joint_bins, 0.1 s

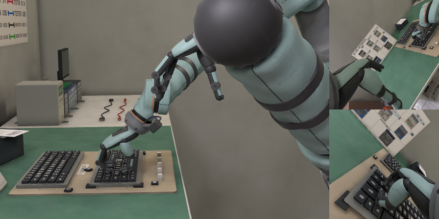R joints 130 68 -109 116 84 -62 95, 589 -138 839, 0 0 -100, 99 15 0, 5, tips 14 26 90, 15 51 92, 5 36 61. L joints 147 78 -66 132 150 -122 132, 384 129 1064, 0 0 -100, -100 0 0, 81, tips 13 10 103, 18 -89 104, 3 -90 105. Torso joints 90. Base. Camera 274 975 1183, 17 -97 -17, -98 -17 -1

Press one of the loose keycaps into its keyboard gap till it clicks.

128 128 128 128 128 128 128 0 128 128 128 128 127 128 128 128 128 128 128 128 128 128 128 128 255 128 128 128 128 128 128 128 128 128 128 128 128 128
